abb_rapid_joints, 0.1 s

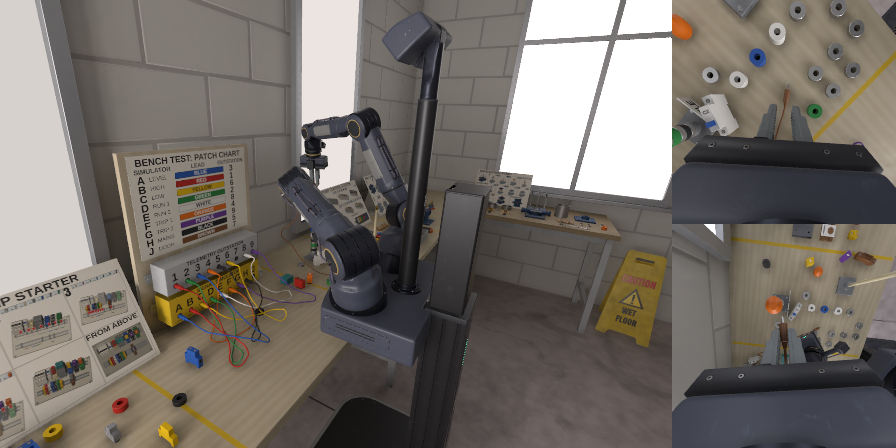R joints -42 39 -70 74 8 76 58, 518 -321 387, 4 -19 -98, -98 -19 0, 11. L joints -32 81 23 61 -22 59 -86, 388 -248 104, -28 -20 -94, -60 80 1, 21. Torso joints 584. Base. Camera -271 877 679, 47 -83 -32, -86 -50 4
T_ROB_R: MoveAbsJ [-41.6,39.2,-70.4,74.4,8.3,75.9,58.4], vmax, fine, tool0;
T_ROB_R: g_MoveTo 11.0;
T_ROB_L: MoveAbsJ [-31.9,81.4,22.8,60.9,-21.7,58.9,-86.3], vmax, fine, tool0;
T_ROB_L: g_MoveTo 20.6;
Set_torso [583.9];
Set_base [0.0,0.0,0.0];

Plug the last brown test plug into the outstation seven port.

T_ROB_R: MoveAbsJ [-41.0,38.9,-69.4,74.4,7.5,74.6,55.2], vmax, fine, tool0;
T_ROB_R: g_MoveTo 0.0;
T_ROB_L: MoveAbsJ [-31.6,84.0,22.1,60.3,-22.4,56.6,-86.8], vmax, fine, tool0;
